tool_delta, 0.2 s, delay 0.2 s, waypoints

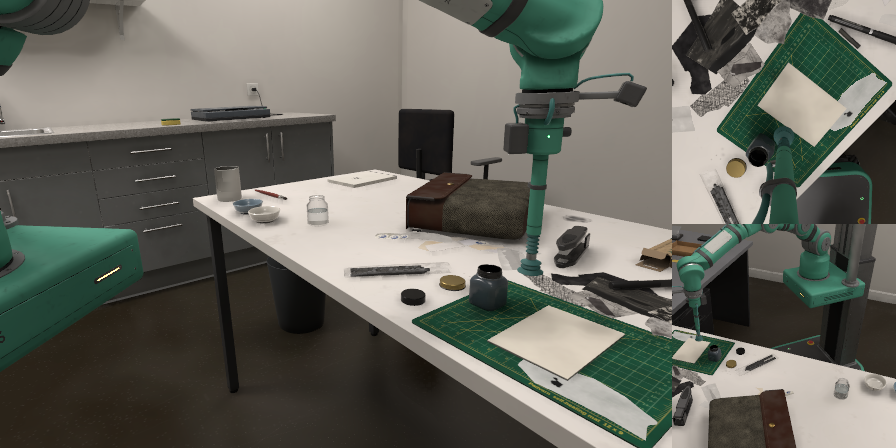R 256 246 558, 1 100 0, -12 0 -99, 40. Camera 326, -1 29 96, 100 3 0

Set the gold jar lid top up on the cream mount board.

R447423493499499500500
